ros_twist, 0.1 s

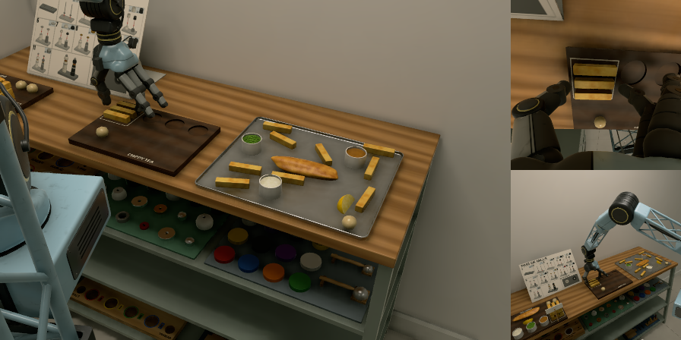R 787 82 920, -1 -3 -100, -34 -94 3, 86, tips 0 -57 176, 30 116 164, 0 52 178, -30 115 165. Camera -404 -405 1600, 80 8 -60, 10 -99 1

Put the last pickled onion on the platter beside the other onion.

twist: {linear: {x: -0.001, y: 0.000, z: 0.006}, angular: {x: 0.00, y: 0.00, z: 0.00}}
gripper: {position: 0.086}
thumb: {thumb_x: 0.000, thumb_y: 0.010, thumb_z: 0.005}
index: {index_x: 0.000, index_y: 0.012, index_z: -0.012}
middle: {middle_x: 0.000, middle_y: 0.000, middle_z: 0.000}
ring: {ring_x: 0.000, ring_y: 0.014, ring_z: -0.011}
